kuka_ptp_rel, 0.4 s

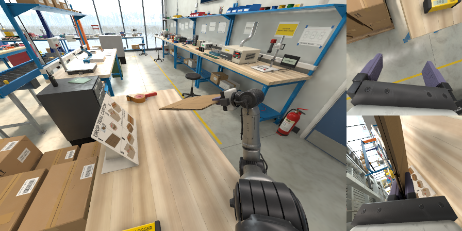R joints -21 42 96 122 -119 96 86, 154 -711 314, 74 -50 -45, -37 26 -89, 8. L joints 102 55 -93 118 -72 69 -20, 461 175 250, 6 -42 -91, -99 -14 0, 94. Torso joints 278. Base. Head -72 36. Camera 187 -83 644, 25 -77 -59, -95 -31 0

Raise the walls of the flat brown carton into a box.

R: PTP_REL {A1 -1.08, A2 -0.79, A3 5.21, A4 -1.90, A5 0.98, A6 1.42, A7 -3.31}
R: GRIP(0.9)
L: PTP_REL {A1 -0.01, A2 0.00, A3 -0.01, A4 0.05, A5 -0.01, A6 -0.02, A7 0.04}
SET_base({forward 10.7, left 8.5, turn_left 2.10})
